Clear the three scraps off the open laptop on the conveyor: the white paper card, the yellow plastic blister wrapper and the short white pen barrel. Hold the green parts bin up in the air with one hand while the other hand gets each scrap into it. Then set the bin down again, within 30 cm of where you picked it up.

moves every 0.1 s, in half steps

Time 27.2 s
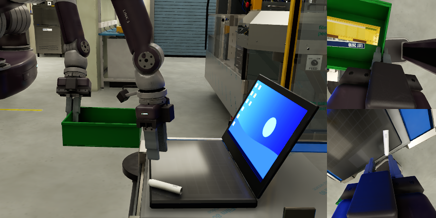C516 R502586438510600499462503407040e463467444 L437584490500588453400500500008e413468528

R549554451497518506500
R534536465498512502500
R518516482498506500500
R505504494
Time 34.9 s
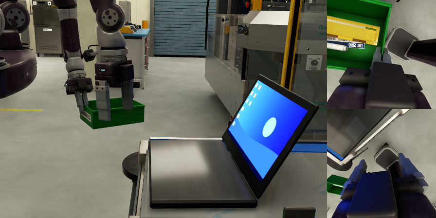C516 R476565452504600499457500410094e442445452 L432598561525588459415499447008e407478574

L542562579502472500500
L557570556502474498500
L569576535502476498500
L575578515502480498500
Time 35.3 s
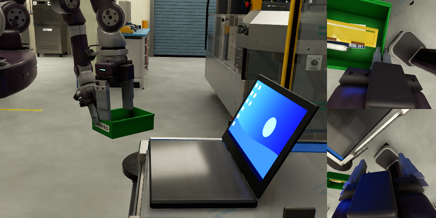C516 R476565452504600498457500410094e442445452 L444614571531588464426498433008e412494581

L578576506502482496500
Re500502500 L578574500502484496500e531588475
Re500502498 L580574500502484496500e531588473
Re502502500 L579574498502482496500e534588477
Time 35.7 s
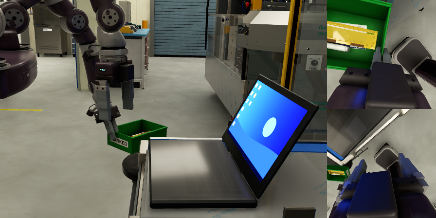C516 R476565452504600498457500410094e442445452 L460631571535588468434499424008e420512577

Re502500498 L578576500502482496500e536588479
Re502500498 L564578498502486498500e528592483
L549578497502490498500
L526564497
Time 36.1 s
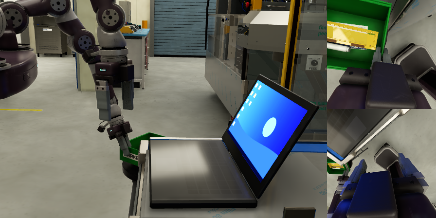C516 R476565452504600498457500410094e442445452 L473647571537588472441499419008e427530574

L510546497
L502530498
L500522498502500498532
L500512500
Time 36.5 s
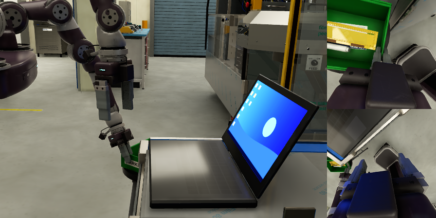C516 R476565452504600498457500410094e442445452 L473654570538588472442500419023e427539573

hold
hold
hold
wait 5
R498500498 L498480500
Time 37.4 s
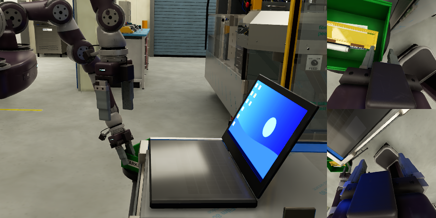C516 R476565452504600498457500410094e442445452 L473654570538588473442500419040e427539573

L498458500
L496432498
L488416495
L471412489
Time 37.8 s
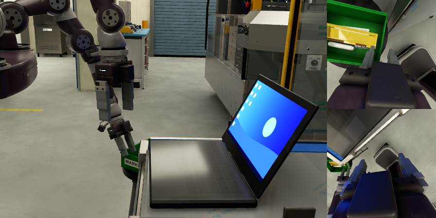C516 R476565452504600498457500410094e442445452 L473644570539588473442501419040e426527573

L451418485498500500540
Re500500500 L439424482498500502540e470416495
Re500500502 L440430480498502502540e474422495
Re500500502 L449444483498502500515e480436498
